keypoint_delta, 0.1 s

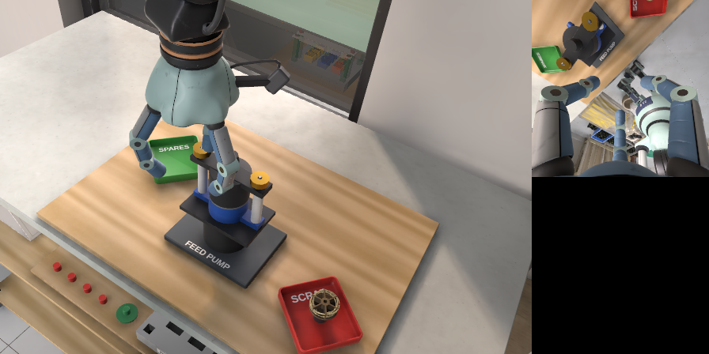R -48 404 416, 0 100 1, -32 1 -95, 67, tips 0 -41 147, 36 20 146, -36 20 147. Camera 689, 6 71 70, 100 -9 0

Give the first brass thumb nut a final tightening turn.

done
